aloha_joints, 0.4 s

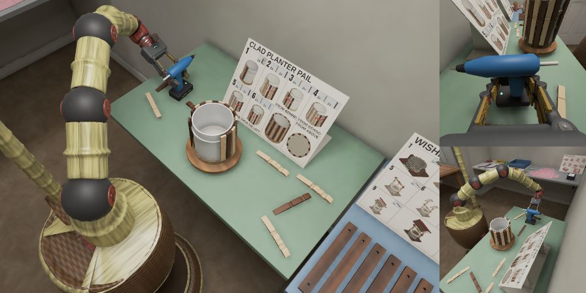R joints -45 55 9 64 -42 98 -37, 588 296 89, 7 -87 -49, -100 -8 0, 54. Torso joints 128. Base. Camera 23 -472 1001, 40 38 -83, 69 -72 0
[-0.784, 0.952, 0.156, 1.123, -0.737, 1.709, -0.649, 0.41, 0.128, 0.000, 0.000, 0.000]

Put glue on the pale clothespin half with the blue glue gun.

[-0.785, 0.956, 0.162, 1.125, -0.743, 1.690, -0.643, 0.61, 0.128, 0.000, 0.000, 0.000]
